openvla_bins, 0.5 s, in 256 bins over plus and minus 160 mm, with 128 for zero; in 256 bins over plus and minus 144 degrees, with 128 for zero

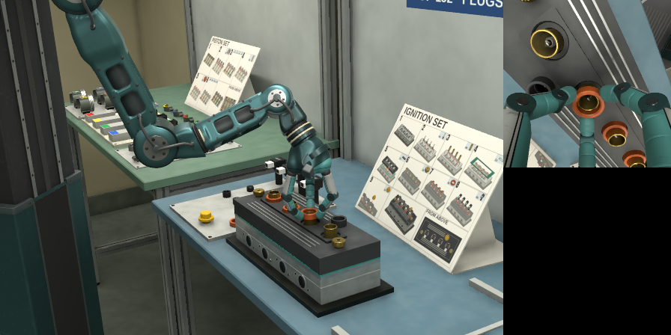R 125 91 1492, 6 95 32, -82 -14 56, 32, tips 0 -22 152, 22 13 152, -22 13 151. Base. Camera 715, -6 -94 -33

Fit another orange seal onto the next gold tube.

128 134 131 128 128 128 30 128 128 128 127 129 128 128 128 128 128 128 128
